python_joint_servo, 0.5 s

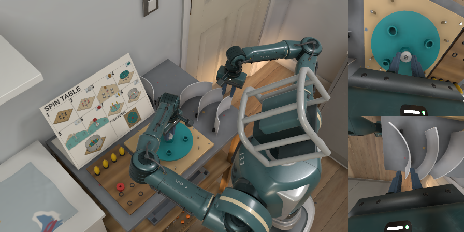R joints 120 78 -110 127 -79 94 -49, 337 -316 152, 0 0 -100, 99 14 0, 24. L joints 97 5 -101 82 98 -81 69, 451 -44 80, -1 0 -100, 11 99 0, 28. Torso joints 344. Base. Camera 12 646 1282, 31 -52 -80, -84 -54 2
right.servo_j([2.096, 1.361, -1.914, 2.225, -1.383, 1.642, -0.857])
right.gripper.move(0.024)
left.servo_j([1.688, 0.094, -1.758, 1.433, 1.717, -1.416, 1.203])
left.gripper.move(0.028)
torso.move(0.344)
base.move(0.000, 0.000, 0.000)

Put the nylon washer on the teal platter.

left.servo_j([1.678, 0.092, -1.758, 1.430, 1.707, -1.413, 1.138])
left.gripper.move(0.042)
